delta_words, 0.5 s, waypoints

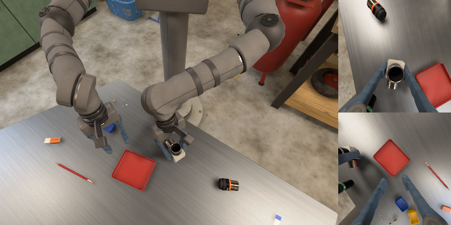R -191 557 205, 10 98 -15, -84 0 -54, 47. L 7 618 196, 17 95 -26, -84 0 -54, 43. Camera 662, -2 87 50, 100 3 0

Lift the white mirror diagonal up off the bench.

R right 0 L down 15 tipaway 5 tipleft 3 open 19
